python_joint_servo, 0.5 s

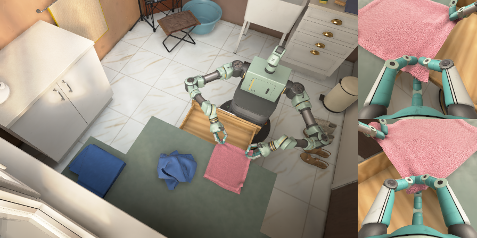R joints 84 45 -74 104 -111 60 -71, 594 -84 818, 44 64 -63, 53 -75 -39, 2, tips 0 -9 145, 6 -2 141, -9 7 145. L joints 78 45 -66 105 -115 65 -74, 593 97 818, 45 -64 -62, -53 -76 39, 4, tips 0 11 143, 8 -3 143, -8 -5 143. Torso joints 109. Base. Camera 1254 -57 2183, -43 -23 -87, -47 88 0
right.servo_j([1.462, 0.781, -1.294, 1.823, -1.942, 1.041, -1.244])
right.gripper.move(0.002)
right.move_thumb(0.000, -0.009, 0.145)
right.move_index(0.006, -0.002, 0.141)
right.move_middle(-0.009, 0.007, 0.145)
left.servo_j([1.369, 0.788, -1.158, 1.834, -2.004, 1.134, -1.297])
left.gripper.move(0.004)
left.move_thumb(0.000, 0.011, 0.143)
left.move_index(0.008, -0.003, 0.143)
left.move_middle(-0.008, -0.005, 0.143)
torso.move(0.109)
base.move(0.000, 0.000, 0.000)

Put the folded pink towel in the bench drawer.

right.servo_j([1.541, 0.757, -1.286, 1.750, -1.829, 1.163, -1.305])
right.gripper.move(0.025)
right.move_thumb(0.000, 0.015, 0.128)
right.move_index(-0.019, -0.012, 0.121)
right.move_middle(0.022, -0.012, 0.117)
left.servo_j([1.461, 0.756, -1.162, 1.754, -1.907, 1.261, -1.341])
left.gripper.move(0.020)
left.move_thumb(0.000, -0.010, 0.130)
left.move_index(-0.019, 0.011, 0.119)
left.move_middle(0.020, 0.011, 0.119)
